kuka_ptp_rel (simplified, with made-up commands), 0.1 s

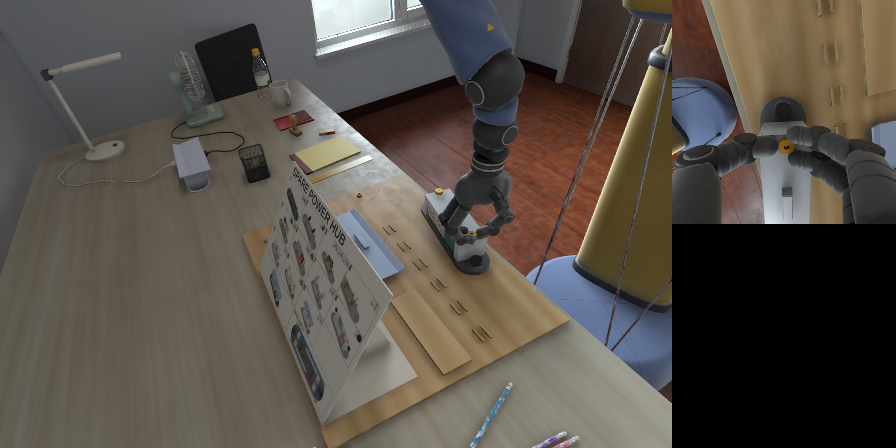R joints 95 24 -142 111 -42 -15 -159, 617 -171 80, 5 -3 -100, 85 -52 6, 9, tips 0 -18 159, 15 12 160, -15 16 160. Torso joints 899. Camera 1191 188 707, -41 -64 -65, -77 62 -13

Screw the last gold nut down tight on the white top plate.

PTP_REL {A1 -1.24, A2 0.86, A3 1.72, A4 -0.46, A5 -1.65, A6 -0.37, A7 3.80}
GRIP(0.0)
SET_torso({t1 3.1})
